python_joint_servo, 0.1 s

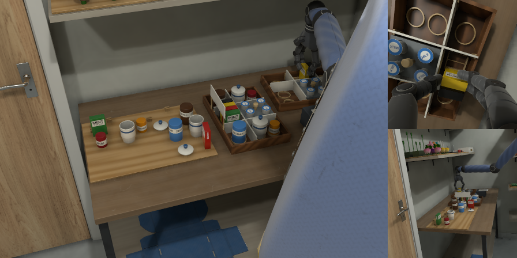R joints 26 35 52 53 -14 -94 -17, 569 -1026 87, 1 -1 -100, 87 -49 1, 39, tips 0 -32 177, 15 20 176, -15 38 178. Torso joints 932. Base. Camera 2 521 1021, 48 -62 -63, -80 -60 -2
arm.servo_j([0.449, 0.615, 0.902, 0.917, -0.241, -1.642, -0.293])
arm.gripper.move(0.039)
arm.move_thumb(0.000, -0.032, 0.177)
arm.move_index(0.015, 0.020, 0.176)
arm.move_middle(-0.015, 0.038, 0.178)
torso.move(0.932)
base.move(0.000, 0.000, 0.000)

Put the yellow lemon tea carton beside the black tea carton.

arm.servo_j([0.454, 0.619, 0.898, 0.907, -0.240, -1.637, -0.293])
arm.move_thumb(0.000, -0.034, 0.177)
arm.move_index(0.015, 0.020, 0.175)
